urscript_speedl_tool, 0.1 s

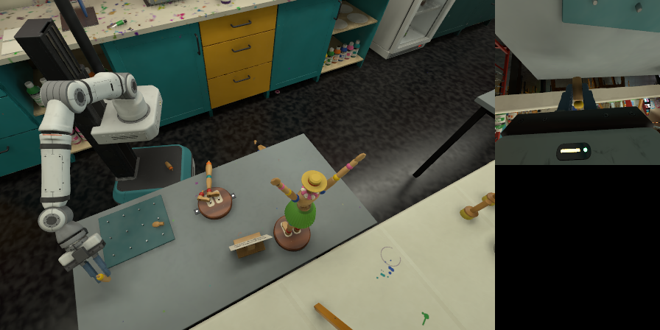R -444 842 166, 52 62 -59, 77 -3 64, 17. Base. Camera 1662, 1 82 57, 100 -1 0

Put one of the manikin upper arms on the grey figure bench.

speedl(in_tool([0.057, -0.118, 0.134, 0.28, -0.16, 0.11]), a=5)
rq_move(255)
set_base([0.000, 0.000, 0.00])
